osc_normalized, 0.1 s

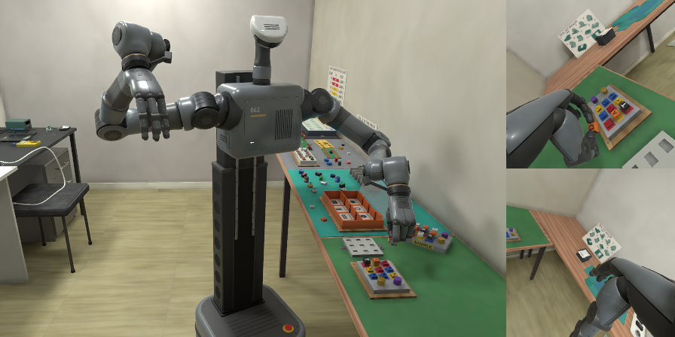R 353 -458 434, 0 0 -100, 100 0 0, 96, tips 17 -13 122, 29 106 123, 6 107 125, -18 107 121. L 572 162 83, 3 -2 -100, -87 49 -3, 4, tips 17 -31 108, 25 -58 110, 6 -45 65, -13 -41 58. Base. Camera 1214 -662 644, -83 45 -34, 47 88 2

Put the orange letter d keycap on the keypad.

[0.000, 0.000, 0.000, 0.000, 0.000, 0.000, -1.00, 0.000, 0.000, 0.000, 0.000, 0.000, 0.000, 0.000, 0.000, 0.000, 0.000, 0.000, 0.000, 0.074, -0.095, -0.030, -0.020, -0.017, 0.098, 1.00, 0.000, 0.000, 0.000, 0.000, 0.000, 0.000, 0.000, 0.000, 0.000, 0.000, 0.000, 0.000, 0.000, 0.000, 0.000]
